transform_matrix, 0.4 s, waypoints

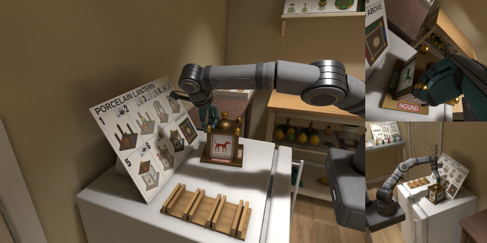R 561 55 132, 0 0 -100, -26 -97 0, 13, tips 16 27 104, 18 52 105, 3 52 104. Base. Camera 343 727 459, 39 -83 -40, -91 -41 -3
matrix: 0.965 -0.260 0.001 0.561 -0.260 -0.965 0.004 0.055 0.000 -0.004 -1.000 0.132; gripper: 0.013; thumb: 0.016 0.027 0.104; index: 0.018 0.052 0.105; middle: 0.003 0.052 0.104
base: 0.000 0.000 0.000

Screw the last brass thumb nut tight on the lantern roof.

matrix: 0.991 -0.131 0.002 0.560 -0.131 -0.991 0.002 0.056 0.002 -0.002 -1.000 0.134; gripper: 0.016; thumb: 0.016 0.026 0.104; index: 0.016 0.053 0.105; middle: 0.003 0.053 0.104
